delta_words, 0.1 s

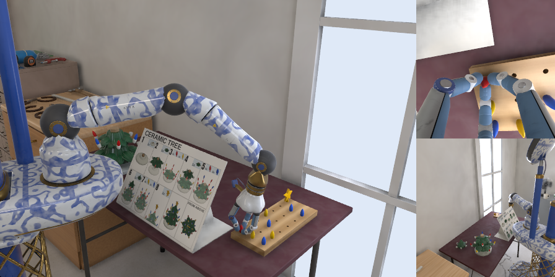R 117 736 1064, -21 97 8, 98 21 8, 9, tips 0 -13 146, 10 6 147, -10 5 146. Base. Camera 1514, 0 37 93, 100 -1 0

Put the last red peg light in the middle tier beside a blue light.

R up 6 close 9t500508496i489493493m511494494 B500500500
